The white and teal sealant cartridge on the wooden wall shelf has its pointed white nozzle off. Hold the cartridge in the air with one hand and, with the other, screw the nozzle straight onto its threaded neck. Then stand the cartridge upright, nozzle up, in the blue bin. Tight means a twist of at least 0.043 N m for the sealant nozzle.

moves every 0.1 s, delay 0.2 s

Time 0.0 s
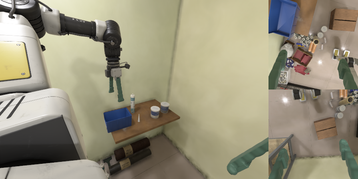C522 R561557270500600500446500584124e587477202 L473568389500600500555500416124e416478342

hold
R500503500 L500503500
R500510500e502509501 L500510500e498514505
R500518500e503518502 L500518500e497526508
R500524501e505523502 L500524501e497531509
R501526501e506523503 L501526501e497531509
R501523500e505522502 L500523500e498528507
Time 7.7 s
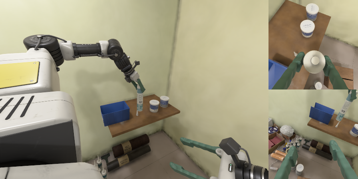C522 R539587318446543572564464569079e618561196 L513574420545582536562501422043e411506360

R495512521506512514500e486543499 L514521450499511500500
R494512520506512513500 L514521450499511500500
R494512520506512513500 L514522450499511500500
R494512520506512513500 L514521450499511500500
R495512520506513513500 L514521450499511500500
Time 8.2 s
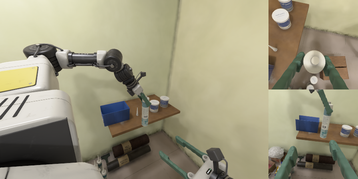C522 R536594329456522587584478549079e609585196 L521586392551582526545501411043e409512362

R495512520506513514500 L513521451499511500500
R495511519506511513500 L512519455499510500500
R495509517506510511500 L511516460499509500500
R497507512504508508500 L508512470500507500500
R498505507502505505500 L505507481500504500500
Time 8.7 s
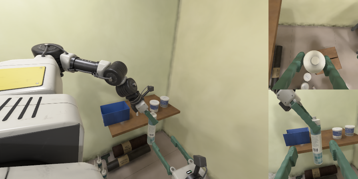C522 R533601340472504596596496528079e592606198 L528597367555582516527500404043e415510364

R499502503501503502500 L503503490499502500500
R499501501501501501500
hold
hold
R499500504
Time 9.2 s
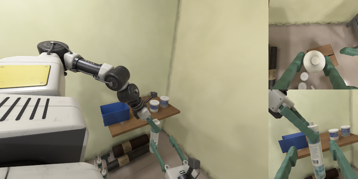C522 R532602342477500597597500523079e587610199 L530600362556582513524499403043e418509364

R498500510
R496500519
R495501527499500499500
R494501532
R493500533
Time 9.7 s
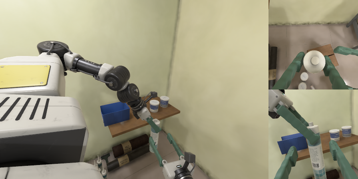C522 R531602350477500597597500523079e583608206 L530600362555582513524500403043e418509364

R493500530
R495500524499500500460
R497500516499500500460
R498499509500501500460
R499500504500501500460
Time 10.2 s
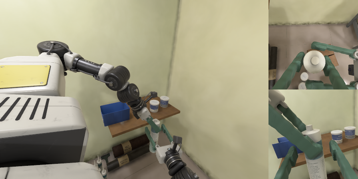C522 R527602364476501597597500524073e576604218 L530600362555582513524500403043e418509364

R500500501500500500468
hold
hold
hold
hold
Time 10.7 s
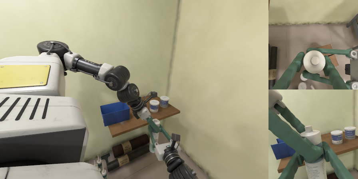C522 R527602366477501597597500523038e575604219 L530600362555582513524500403043e418509364

L500500500500501500523
hold
hold
hold
R500499500
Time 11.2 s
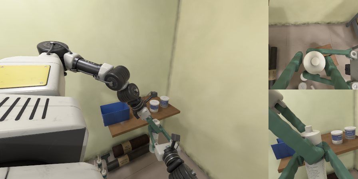C522 R527603365477501597597500523037e575604219 L530600362556582513523500403066e418509364

hold
L499498499500499500500
L496493499500498501500
L492483499499498502500
L487474498498496504500
L484469501498494505500
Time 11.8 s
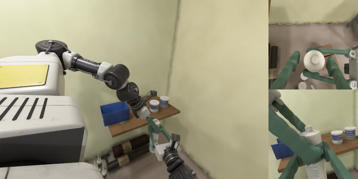C522 R527602365477501597597500523037e575604219 L528596361554583513525499403066e416508363

L483469508497494506500
L483476520496493506500
L485487532496493507500
L488498541496493507500
L491507546497493507500
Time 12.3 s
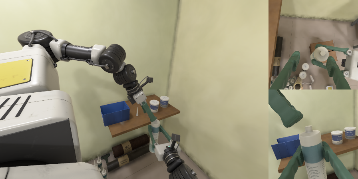C522 R527602365477501597597500523037e575604219 L519582369544589514537496407066e413500358

L493513548497493507500
L494517548497493506500
L495520548498493506500
L495521547498492506500
L495520547497492506500
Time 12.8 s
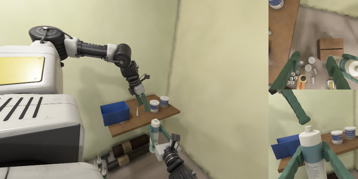C522 R527603365477501597597500523037e575604219 L515590395531594512549495413066e424497360

L495520547497493506500
L495521547498493506500
L495521547498493506500
L496520546498493506500
L496520545498493506500
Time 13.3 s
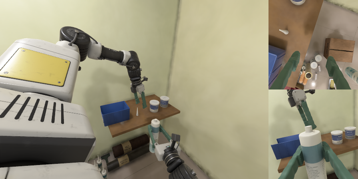C522 R527602365477501597597500523037e575604219 L512601421518598508561496421066e445499366

L495520543498493506484
L494521540498493505500e549527504
L494522536498494505500e545532502
L494520531499495505500e535539504
L494520527499495504500e526544504
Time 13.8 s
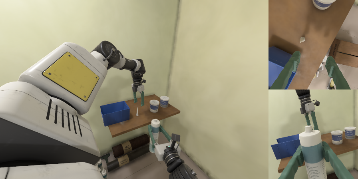C522 R527603365477501597597500523037e575604219 L508612444506600503570498429052e473514369

L495516522499496503500
L496512515500497502500
L498507509
hold
hold
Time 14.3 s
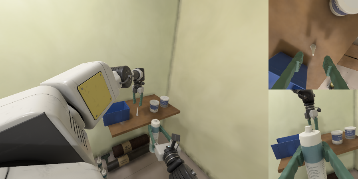C522 R527603365477501597597500523037e575604219 L506620454500600501575501433050e482535371

hold
hold
L500505500
L500511499
L500520499499500501500
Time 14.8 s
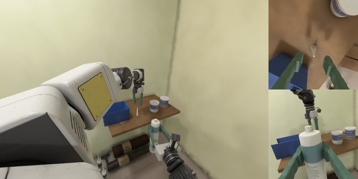C522 R527602365477501597597500523037e575604219 L506621454501600502575501434050e482536371

L500527499
L500532499
L499532499
L499528500e498528500
L500523501500500500460e496525499
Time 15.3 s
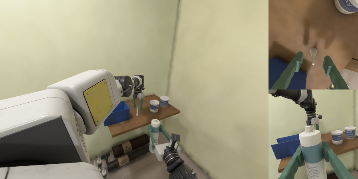C522 R527602365477501597597500523037e575604219 L506635453500600501575501433050e483548371

L501516501500500500460e496516500
L500510500500500499460
hold
L500500500500500500464
L500500500
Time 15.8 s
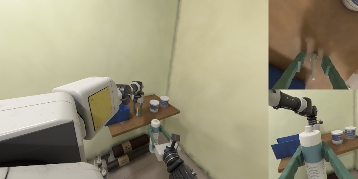C522 R527602365477501597597500523037e575604219 L506643453500600501575500433030e481555371

hold
hold
hold
L500495500
L501488499
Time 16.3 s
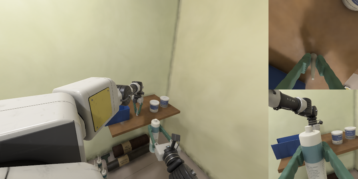C522 R527602365477501597597500523037e575604219 L506643454500600501575501433013e481556371

L501477496e503465502
L502469490500501500500e502453501
L504466482e500445499
L505467475500501501500e495447497
L507468468e489451496
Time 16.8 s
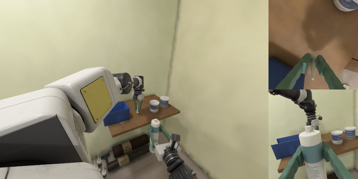C522 R527603365477501597597500523037e575604219 L507631450501600501574500433013e481535371

L508468462499502501500e483453495
L508467458e481457494
L509467458499501501500e480460492
L509468459499501501500e482464490
L509469459
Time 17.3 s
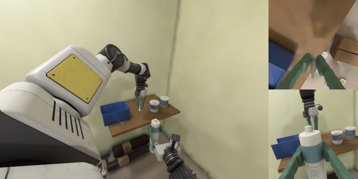C522 R527603366477501597597500523037e575604219 L512613430500600502572501431013e470509368

L509469459499501500500
L509468459499502500500
L509468459
L509468459498501501500
L510468459e491483490
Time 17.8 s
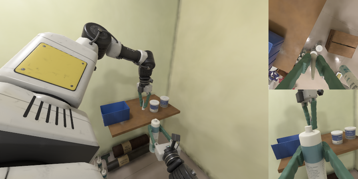C522 R527602365477501597597500523037e575604219 L517596407500600502570501429013e460493362

L510469459499501500500e491486492
L510470459499501500500e493485490
L510471458499501500500
L510477456499501501500
L510486455499501501500
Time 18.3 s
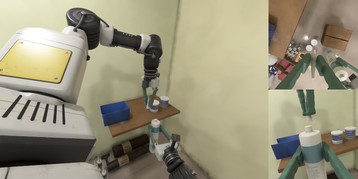C522 R527603365477501597597500523037e575604219 L522579385500600501569501427013e455484356

L510497458499501500500
L509504463499501500500
L507508472499501500500
L504509482
L502507491
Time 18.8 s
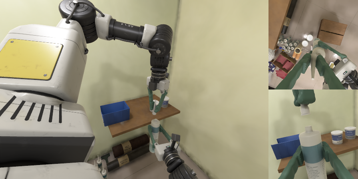C522 R527602365477501597597500523037e575604219 L527577364499600502567502426013e457480353

L500505497
L500503499
hold
hold
L501502501
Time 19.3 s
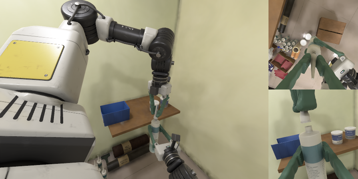C522 R527603365477501597597500523037e575604219 L528579361500600501567501426013e457481354

L502503501
hold
L501501500
hold
hold
L500501500
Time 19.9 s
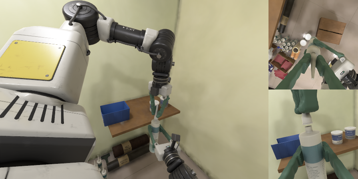C522 R527602365477501597597500523037e575604219 L529581362499600501567501426013e458482354

L500502500
L499504500
L499505500
L500504500
hold
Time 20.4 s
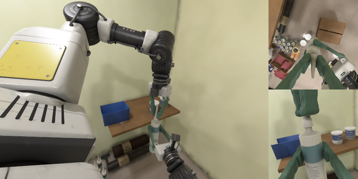C522 R527602365477501597597500523037e575604219 L528582362500600501567501426013e458482355

L500500499
hold
hold
hold
L500502500
L500503500500504500500
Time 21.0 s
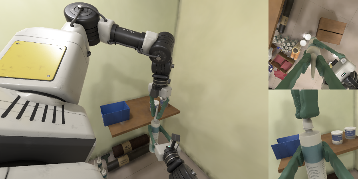C522 R527603365477501597597500523037e575604219 L529583361500600501567501426013e458483355

L500503500500520500500
L500501500500538500500
L500500499500546501500
L499500499500547501500
L499501499500547500500
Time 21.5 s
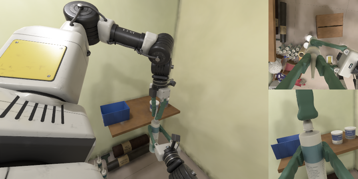C522 R527603365477501597597500523037e575604219 L529583361500600500525500403013e458481353

L499501500500547500500
L499501500501548501500
L500501500501548501500
L499501500500547501500
L499501501501548501500
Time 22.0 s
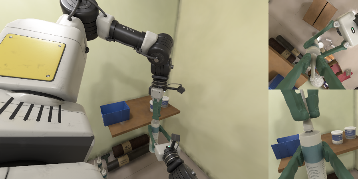C522 R527603366477501597597500523037e575604219 L529584361500600500439500421013e459477350

L499501501501549501500
L499501500501549501500
L499501501501548501500e502497496
L499501501501547501500
L499501502501547501500e501500500
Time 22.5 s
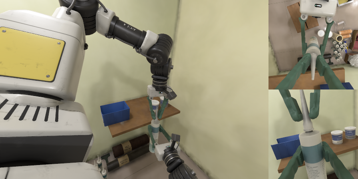C522 R527603366477501597597500523037e575604219 L528583361500600500400500501013e460474347

L500501501501547500500
L500501501501547500500e502500500
L500501501501548501500e502501501
L500501502501548501500e502501501
L500501502501547500500e501500500
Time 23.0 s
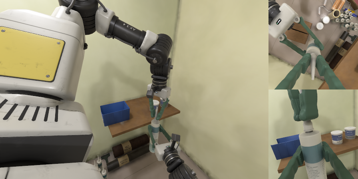C522 R527603366477501597597500523037e575604219 L528584361500600500440500580013e460474347

L500501502501547500500e501500500
L500501501501547500500e502500500
L501501501501547500500e502500500
L501501501501547500500e502500500
L501501501501547500500e502501500
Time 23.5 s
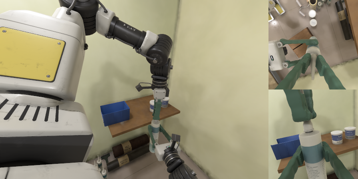C522 R527603366477501597597500523037e575604219 L528584361500600500525500597013e460474347

L501501501501548500500e502501500
L501501501501548500500e502500500
L501501501501547500500e502500500
L501501500501547500500e501501500
L501501500500544500500e501502501
